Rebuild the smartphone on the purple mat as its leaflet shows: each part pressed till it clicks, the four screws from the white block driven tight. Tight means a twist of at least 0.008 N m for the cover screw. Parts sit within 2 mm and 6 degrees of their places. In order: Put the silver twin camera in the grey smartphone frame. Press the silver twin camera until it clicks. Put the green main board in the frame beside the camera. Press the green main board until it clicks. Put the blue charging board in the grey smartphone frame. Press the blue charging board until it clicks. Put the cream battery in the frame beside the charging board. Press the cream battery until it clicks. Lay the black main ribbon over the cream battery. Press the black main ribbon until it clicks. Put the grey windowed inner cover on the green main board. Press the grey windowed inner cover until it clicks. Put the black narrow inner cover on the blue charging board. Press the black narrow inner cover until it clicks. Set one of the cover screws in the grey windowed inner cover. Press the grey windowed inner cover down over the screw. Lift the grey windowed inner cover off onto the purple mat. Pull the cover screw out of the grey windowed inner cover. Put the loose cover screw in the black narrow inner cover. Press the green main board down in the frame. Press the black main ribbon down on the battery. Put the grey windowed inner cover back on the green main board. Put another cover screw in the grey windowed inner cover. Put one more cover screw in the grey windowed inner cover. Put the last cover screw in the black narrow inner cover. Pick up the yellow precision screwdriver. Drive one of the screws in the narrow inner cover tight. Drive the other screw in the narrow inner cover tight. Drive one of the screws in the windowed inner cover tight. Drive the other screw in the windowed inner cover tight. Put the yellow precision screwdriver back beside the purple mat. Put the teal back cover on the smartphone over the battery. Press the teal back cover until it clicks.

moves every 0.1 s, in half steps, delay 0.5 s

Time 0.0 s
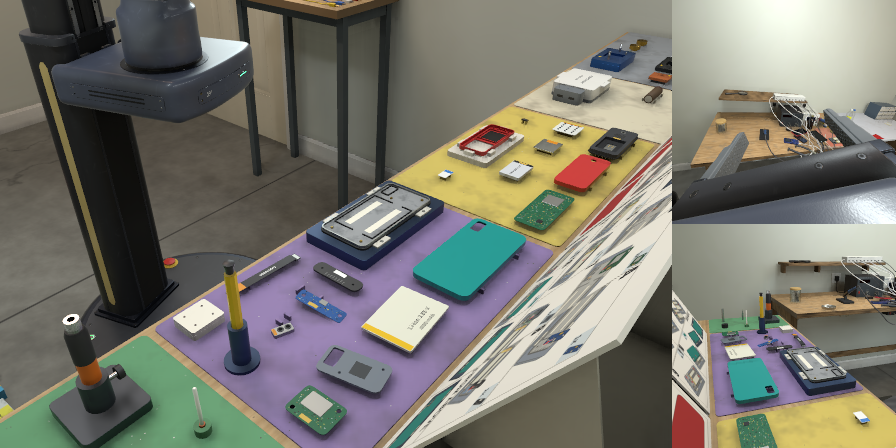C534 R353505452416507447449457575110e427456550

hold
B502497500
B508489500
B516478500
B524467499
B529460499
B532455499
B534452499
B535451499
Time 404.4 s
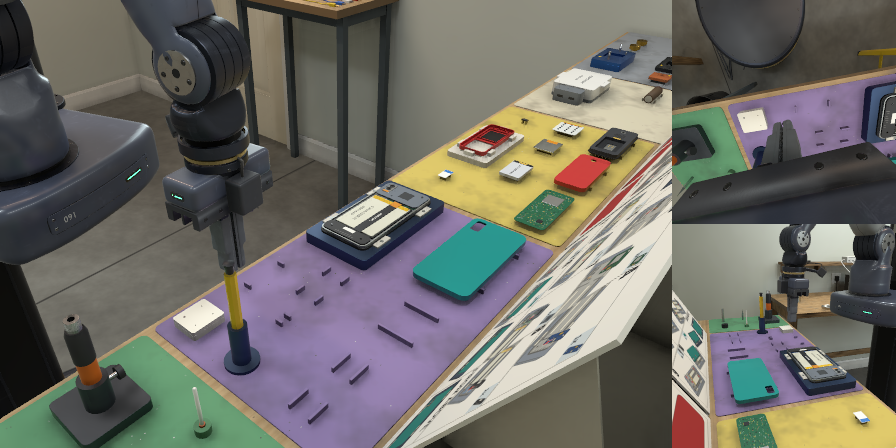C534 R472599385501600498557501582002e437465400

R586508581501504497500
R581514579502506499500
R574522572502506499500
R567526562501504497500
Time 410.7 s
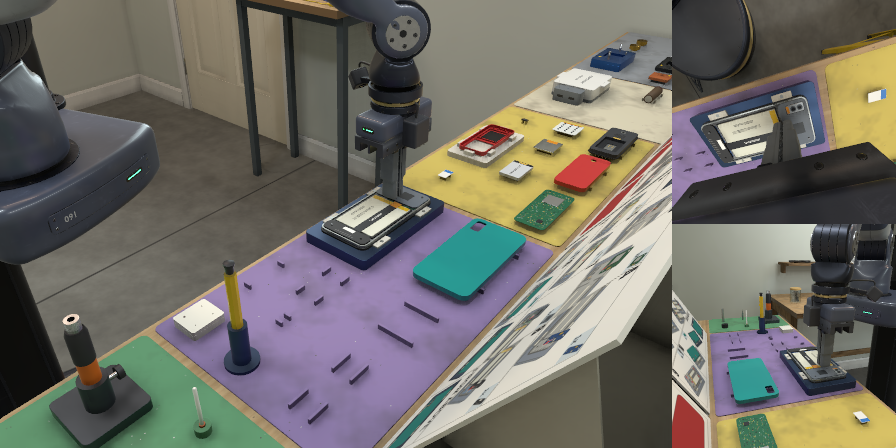C534 R520605430502600499565500576002e462483425

hold
R498498501
hold
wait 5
R497500499
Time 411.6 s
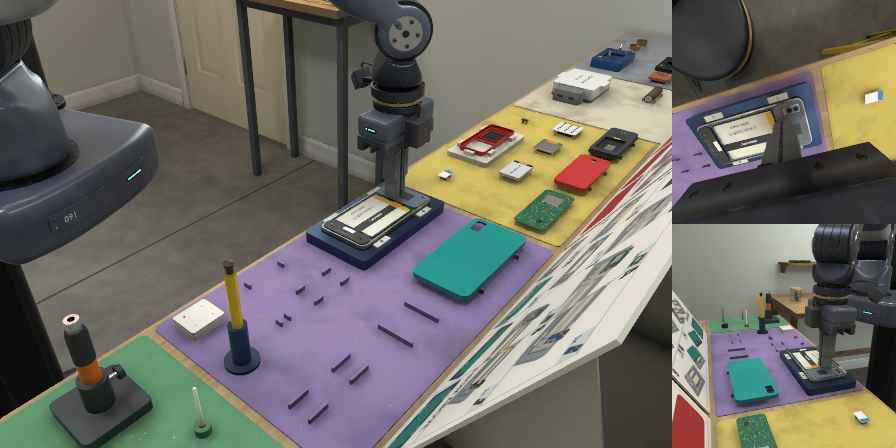C534 R520605431502600499565500576002e463483426

R497502499
hold
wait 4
R498500501
R498502501
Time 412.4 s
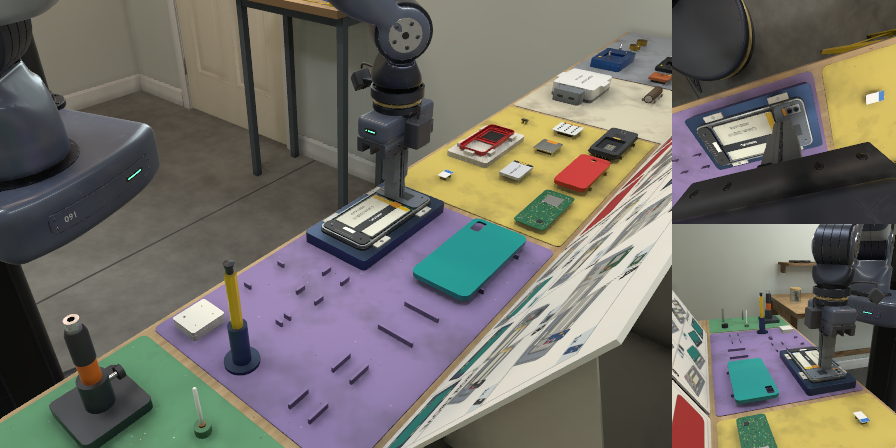C534 R520605431502600499565500576002e463484426

hold
hold
hold
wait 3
R499498498
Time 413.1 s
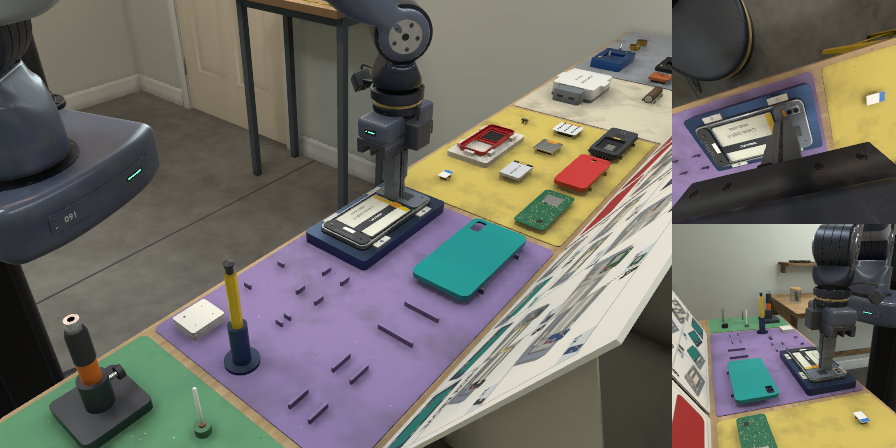C534 R520606431502600499565500576002e463484426

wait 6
R497498499
hold
hold
hold
hold
hold
R497500499500500500507
hold
R497498499
hold
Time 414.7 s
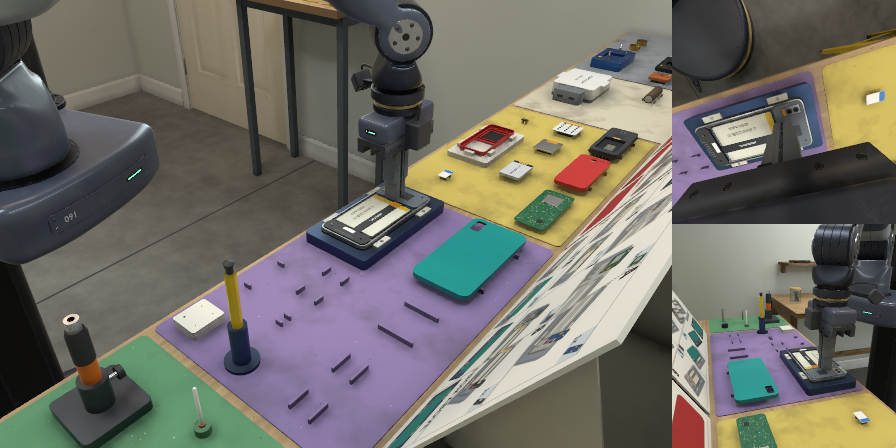C534 R520606431502600499565500576002e463484426

R497496499
R497492499
R499492498
R499494498
R501494496
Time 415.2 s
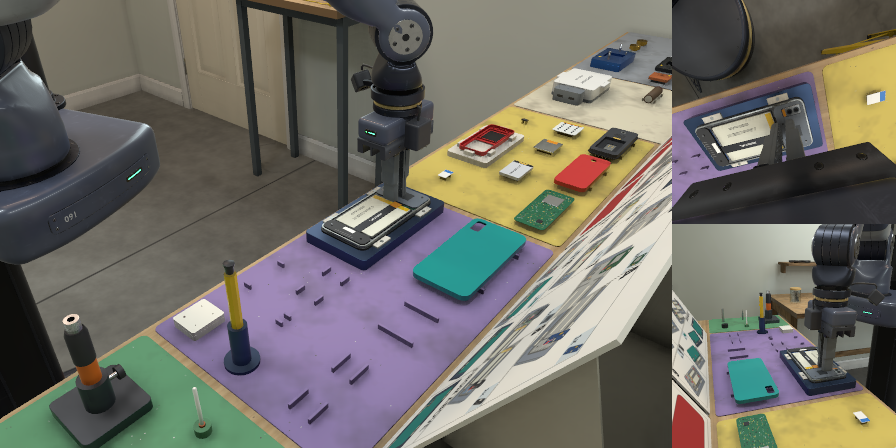C534 R520606431502600499565500576008e463484426

R503492495
R503492495
R503494495
hold
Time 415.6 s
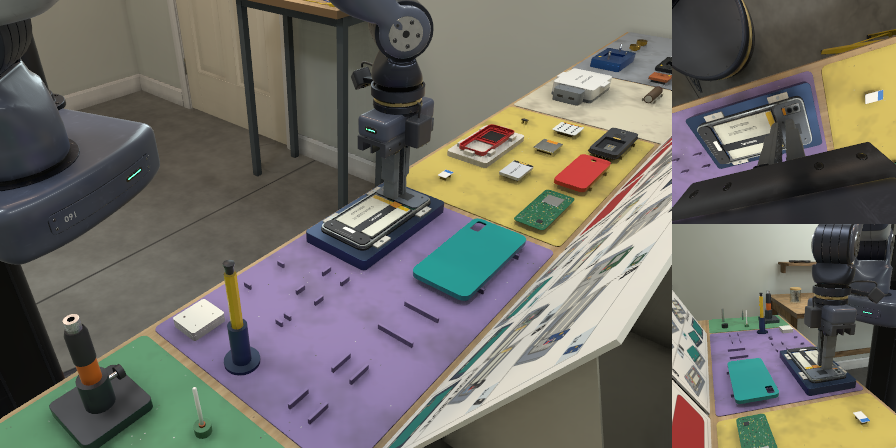C534 R520605431502600499565500576008e463484426

hold
hold
hold
hold
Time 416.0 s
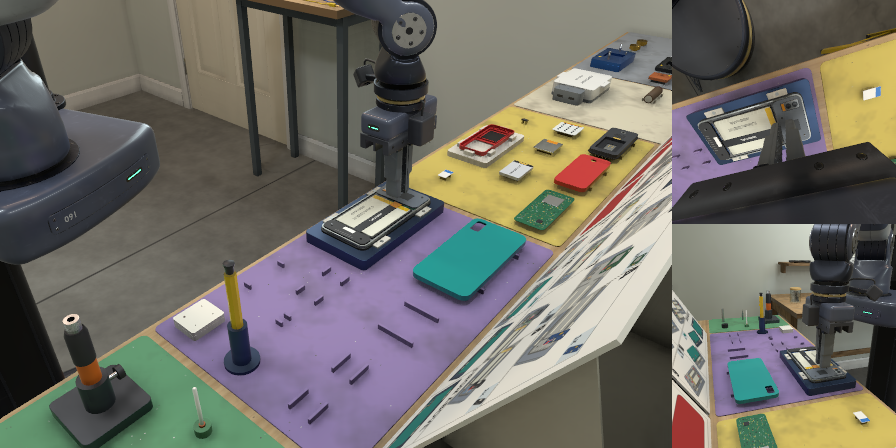C534 R521604430502600499565500576008e463483425

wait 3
R491496490
R479494480
R460492463
R442494445500498500500
R429496433
R423498426
R420500423500498500500
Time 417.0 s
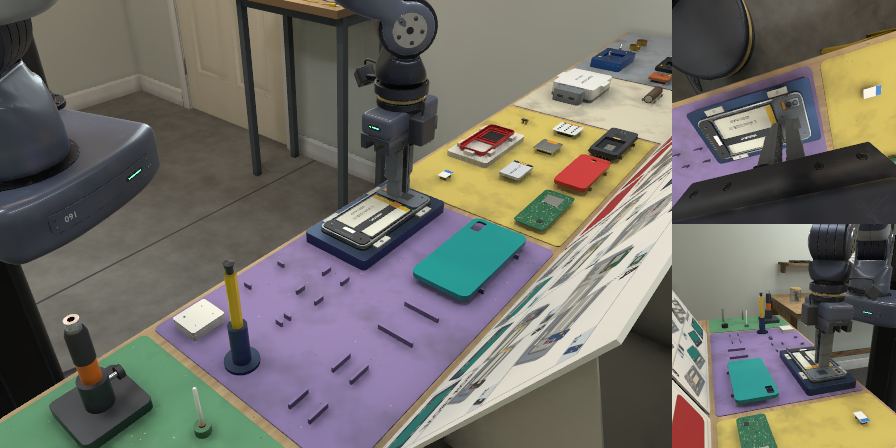C534 R521604429502600499565500576008e462483425

R418502424
R418502424499498503500
R420502423
R420504423500498500500
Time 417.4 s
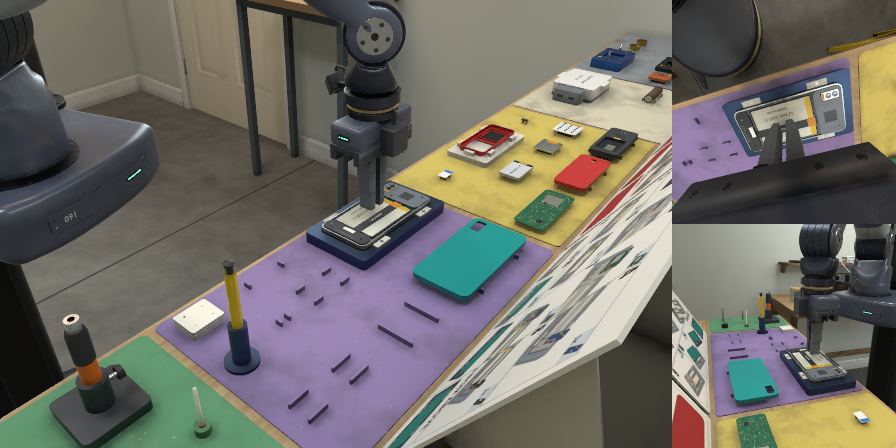C534 R510603418502600499564500577008e457477419

R418504424500498500500
R420504423498498501500
R420506425
R427508432
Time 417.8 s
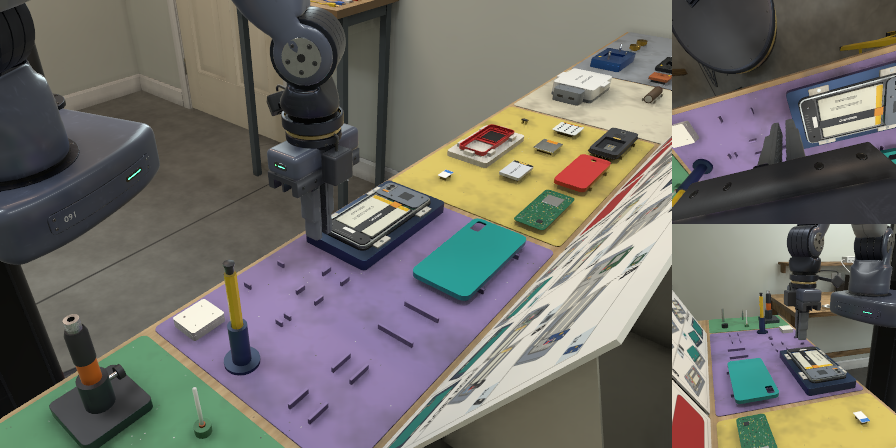C534 R492603401502600499563500578008e449471409

R436508439500498500500
R456506456
R472506473
R488504489
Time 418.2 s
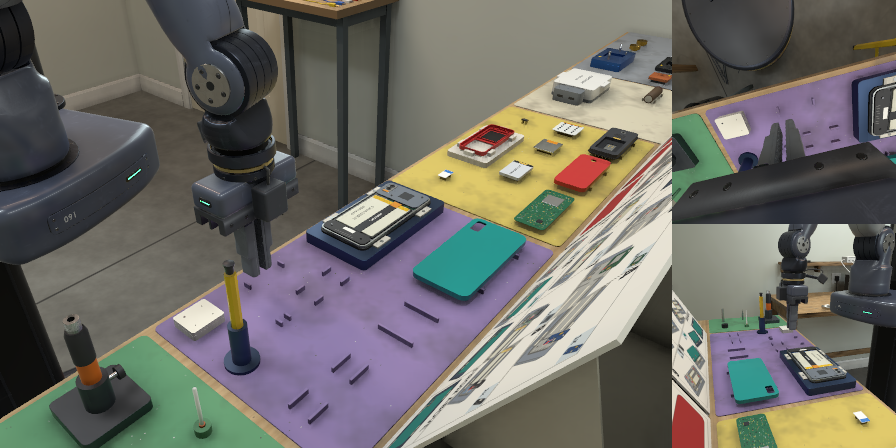C534 R475604384502600499562499579008e442468398

hold
hold
hold
hold
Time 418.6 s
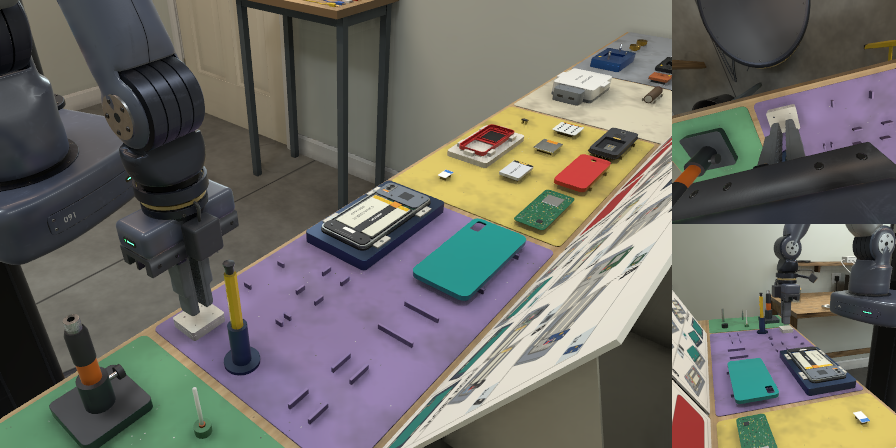C534 R461606371502600500561499579008e436468388

hold
hold
hold
hold
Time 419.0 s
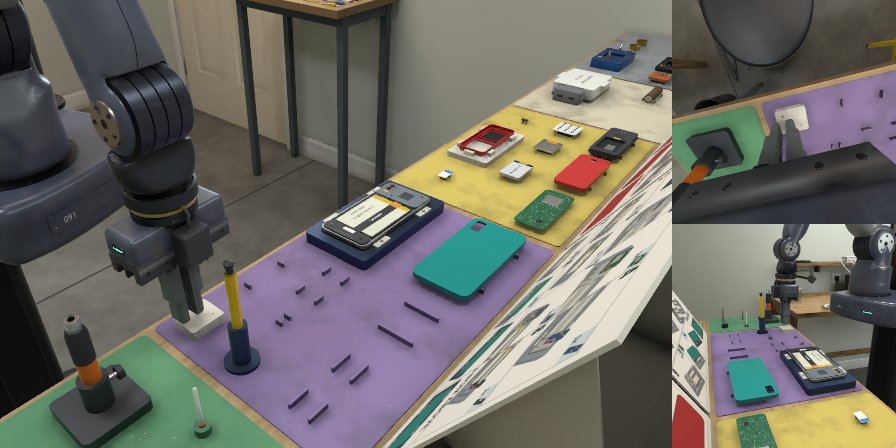C534 R460607370502600499561499580008e435468387

R500500500
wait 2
R499502503
R497504503
R495506504
R493508504
R496508506
R497506503
hold
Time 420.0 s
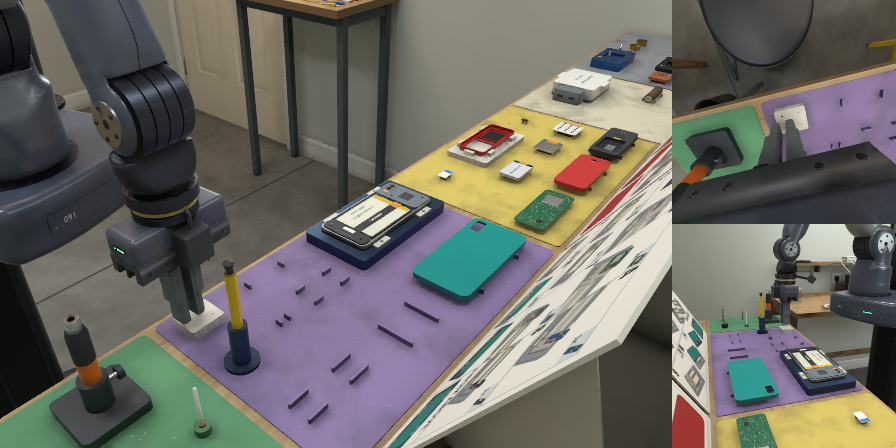C534 R460607370502600499561500579008e436469387

R498500501
hold
hold
hold
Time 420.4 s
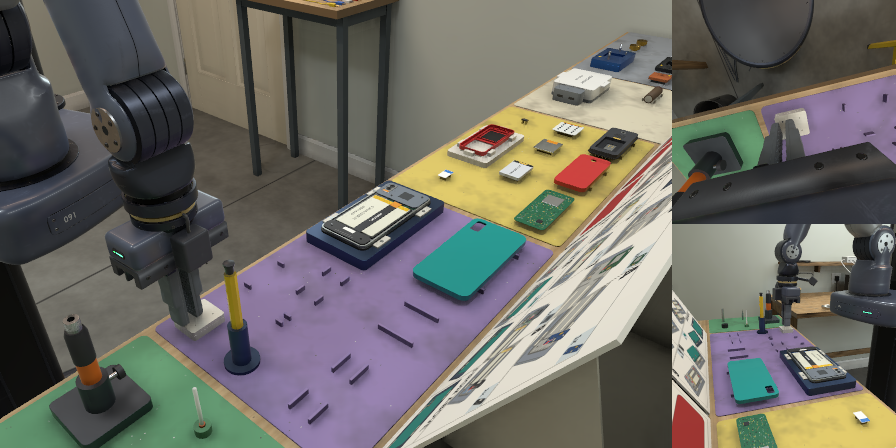C534 R459609371502600499561500579008e437470387

R498498501
hold
hold
hold
R498502501
R498504501
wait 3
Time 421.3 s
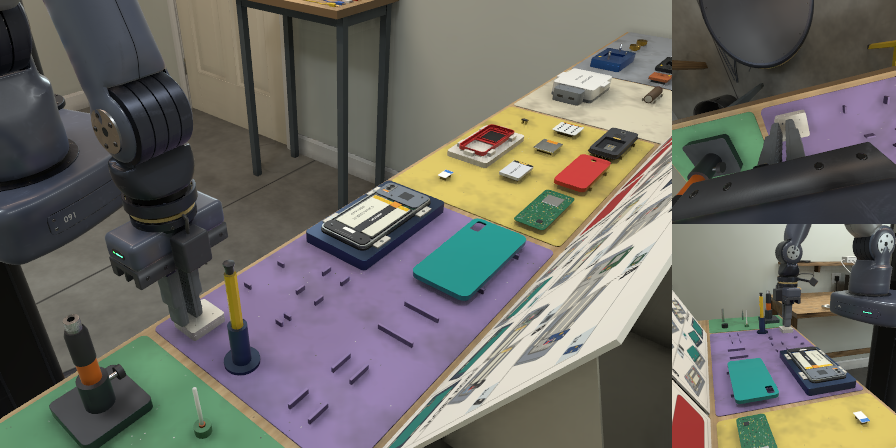C534 R459609371502600499561500579008e437470386

hold
R497498499
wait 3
R500500500
hold
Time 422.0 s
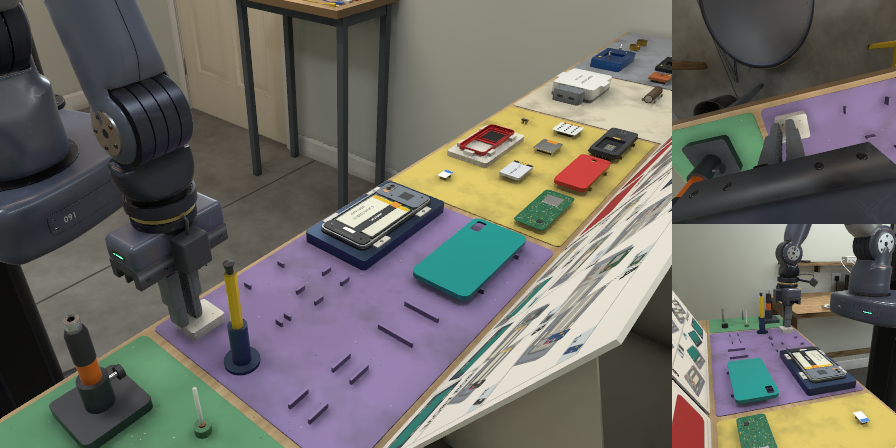C534 R459609371502600499561500579008e437470386

hold
R498500501
hold
hold
R498500501500500500503
R498500501500500500503
R498500501500500500503
R500500500500500500495
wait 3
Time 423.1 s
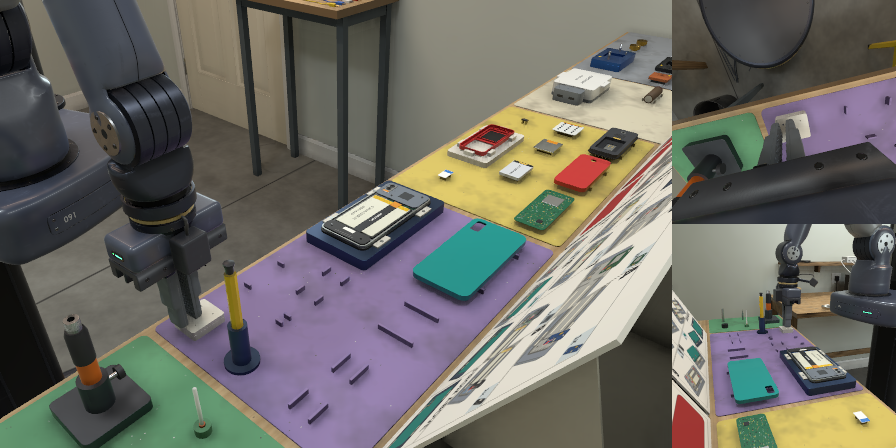C534 R459609371502600499561500579011e437470386

hold
R500500500500500500506
hold
hold
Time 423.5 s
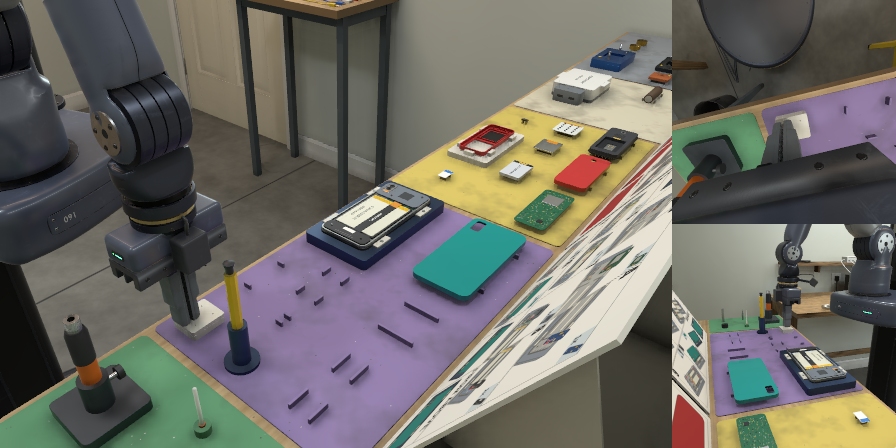C534 R459609371502600499561500579003e437470386

hold
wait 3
R498500501500500500503
R498500501500500500503
R498500501500500500497
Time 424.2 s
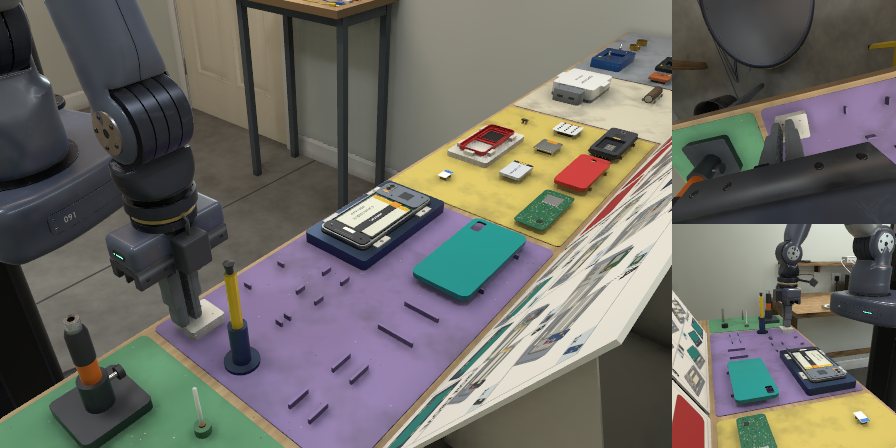C534 R459609371502600499561500579007e437470386

hold
hold
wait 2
R500500500500500500505
hold
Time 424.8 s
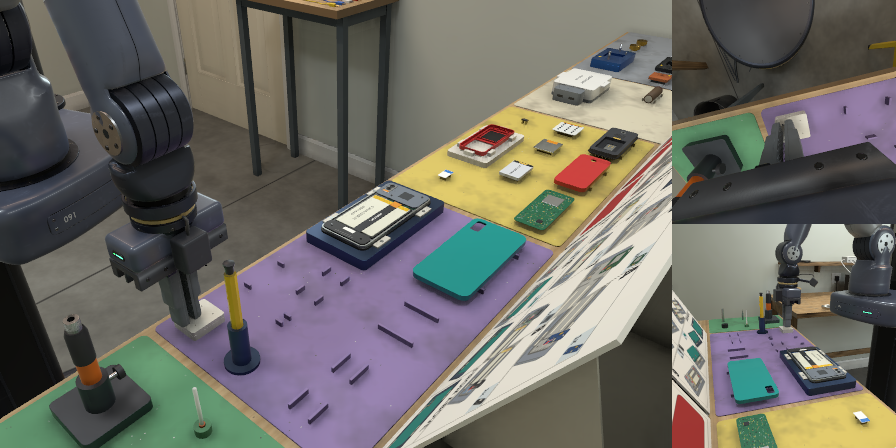C534 R459609371502600499561500579003e437470386

R500500500500500500503
hold
hold
hold
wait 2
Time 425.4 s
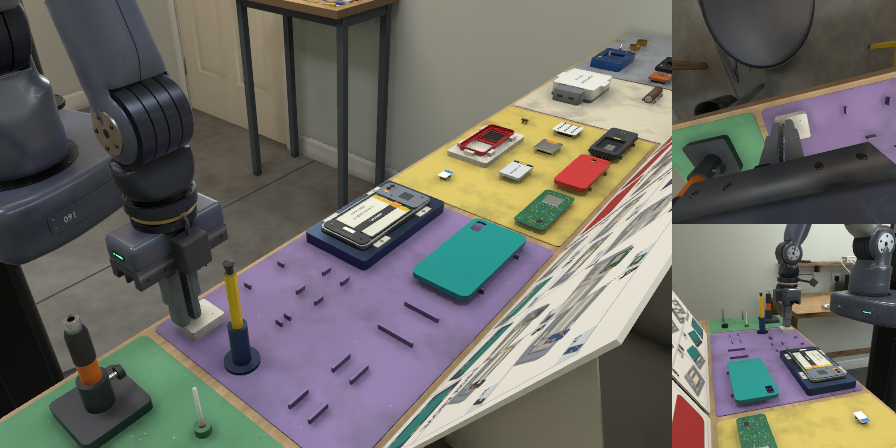C534 R459609371501600499561500580007e437470386

R498500501500500500505
hold
hold
hold
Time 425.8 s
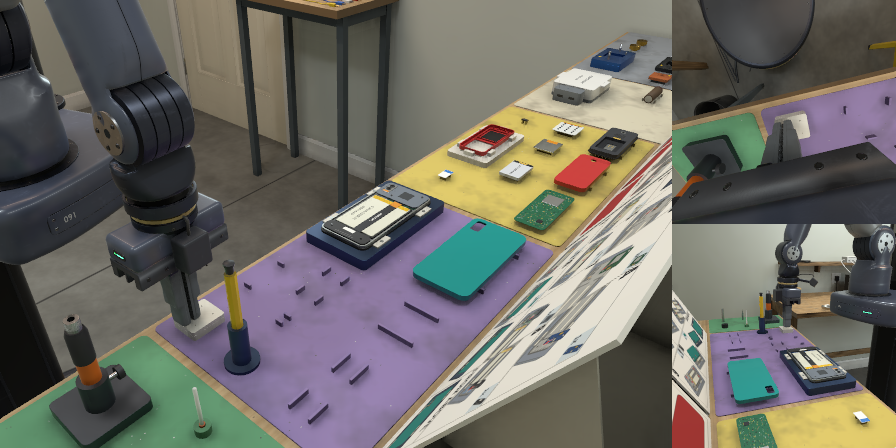C534 R459609371501600499561500579003e437470386

hold
hold
R498500501500500500504
R498500501500500500504
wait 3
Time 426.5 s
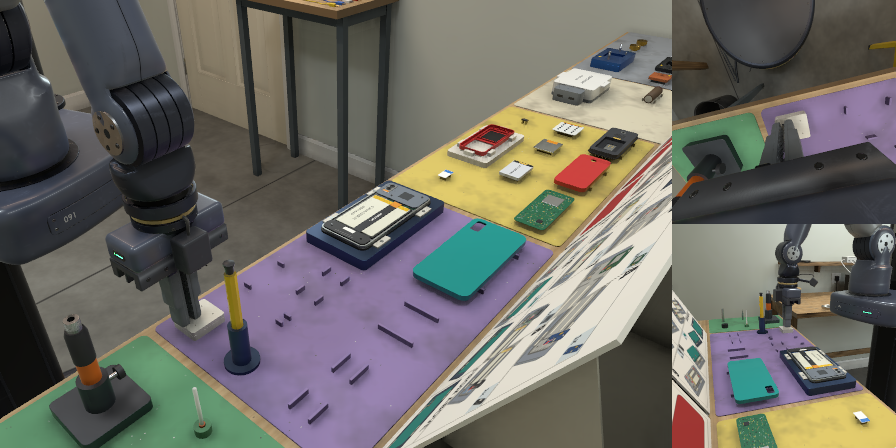C534 R459609371501600499561500579005e437470386

hold
R500500500500500500503
R500500500500500500503
R500500500500500500495
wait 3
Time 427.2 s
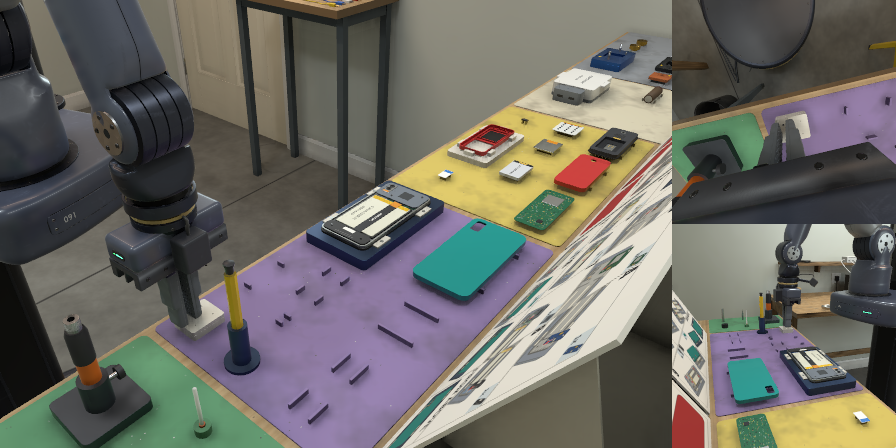C534 R459609371501600499561500579009e437470386

hold
R497500499499500498505
hold
R500500500500500500500
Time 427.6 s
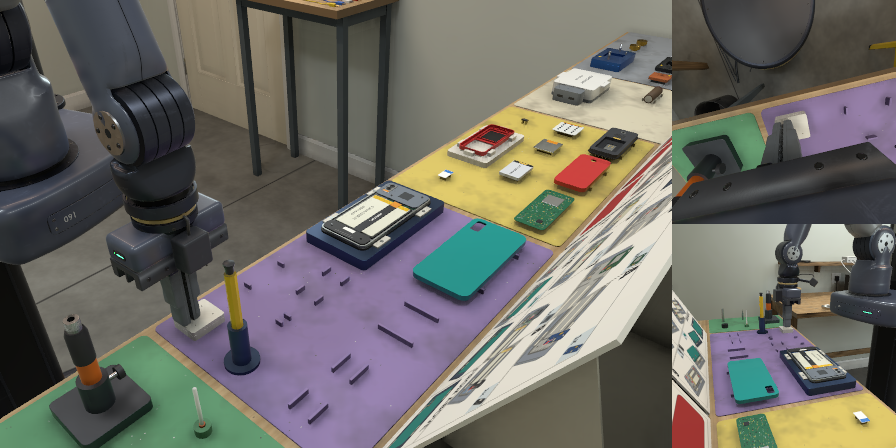C534 R459609371501600499561500580003e437470386

hold
hold
hold
R498500501500500500504
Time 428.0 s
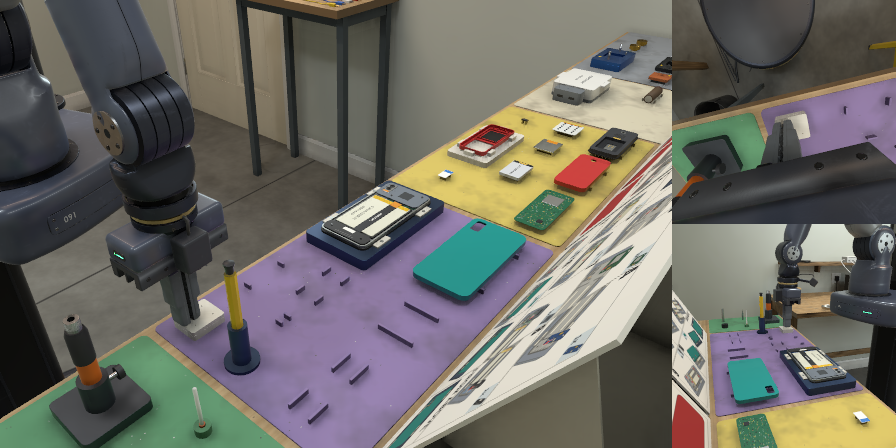C534 R459609371502600499561500579005e437470386

R498500501500500500504
hold
hold
hold
hold
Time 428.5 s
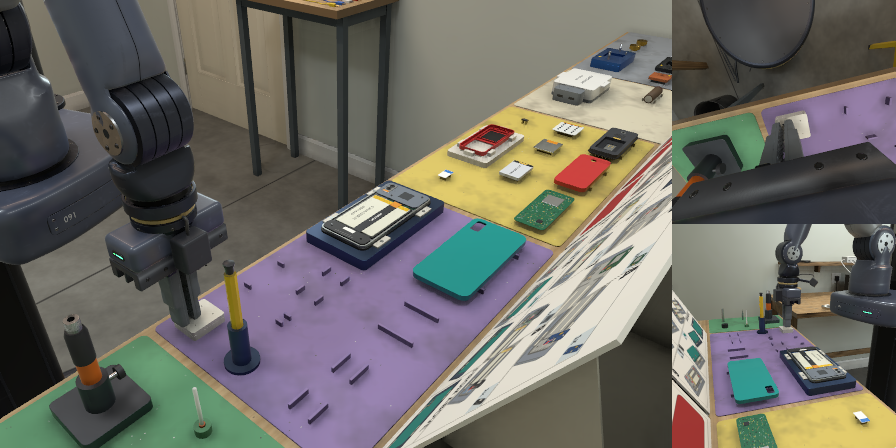C534 R459609371501600499561500580005e437470386

R500500500500500500503
R500500500500500500503
R500500500500500500495
hold
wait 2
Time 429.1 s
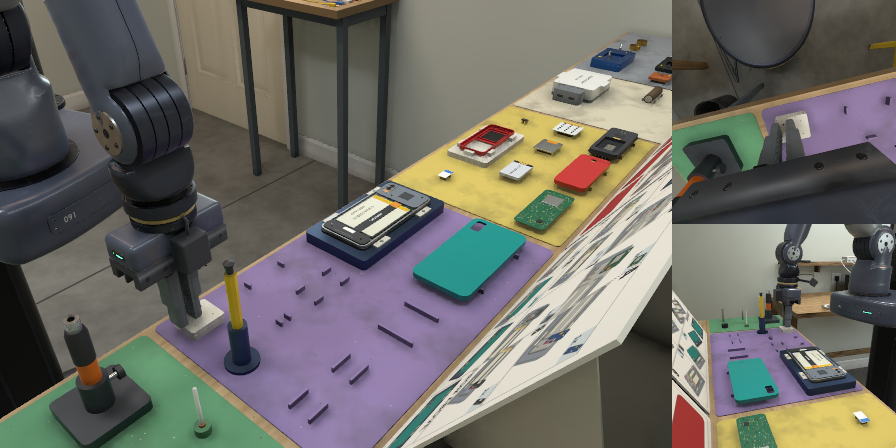C534 R459609371501600499561500580011e437470386

hold
hold
R498500501500500500505
hold
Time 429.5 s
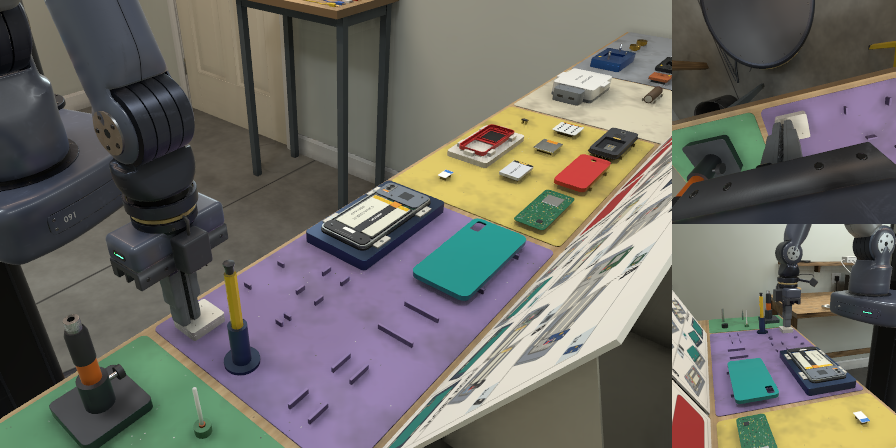C534 R459609371501600499561500580003e437470386

hold
hold
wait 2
R500500500500500500503
R500500500500500500503
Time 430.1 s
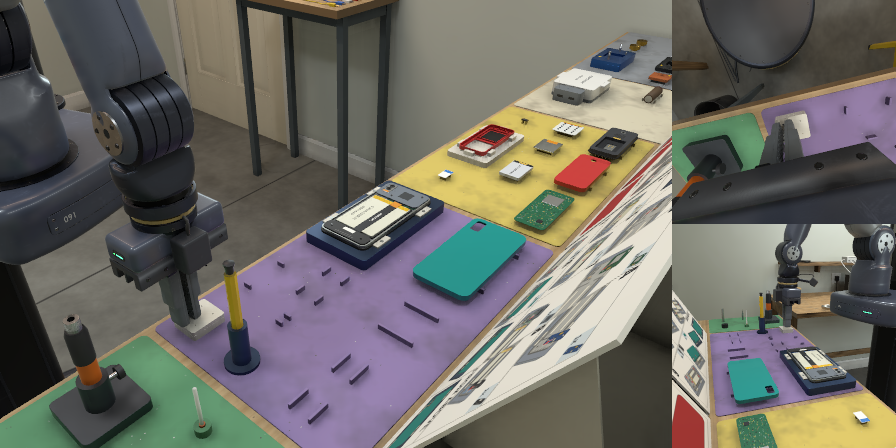C534 R459609371501600499561500579006e437470386

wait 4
R498500501500500500503
R498500501500500500503
R498500501500500500496
hold
hold
hold
